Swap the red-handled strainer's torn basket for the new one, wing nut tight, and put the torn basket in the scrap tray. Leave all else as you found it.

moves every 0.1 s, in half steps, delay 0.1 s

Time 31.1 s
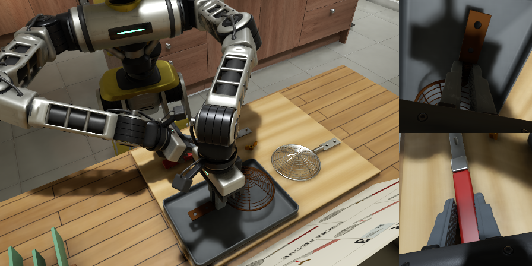C543 R497648394568564537548499412023e391592380 L505642346500600500450500587010e520584417

L500536500
L500524500
L500514500
L500510500500498500519
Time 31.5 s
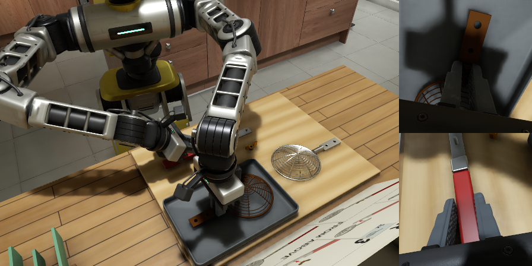C543 R497648394568564537548499412023e391592380 L505648346500600500450500587010e521587416

hold
hold
hold
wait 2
L502470500500500500504
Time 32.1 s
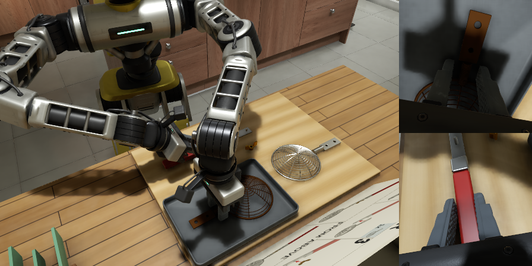C543 R497648394568564537548499412023e391592380 L505649346500600500449500586029e521588416

L506440501500494500500
L523434514500464500500
L543450528500430500500e547452527
L557470538500412500500
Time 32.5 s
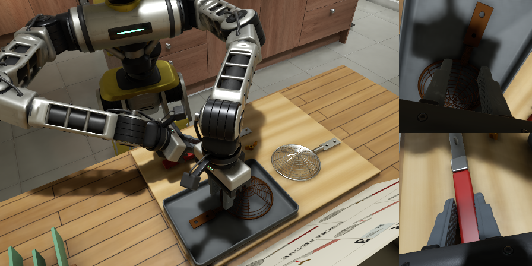C543 R497648394568564537548499412023e391592380 L509638348500600500435500576033e523582418

L559486538500408500500
L559498538502406500500
L559500538502404500500
L559500538500404500500
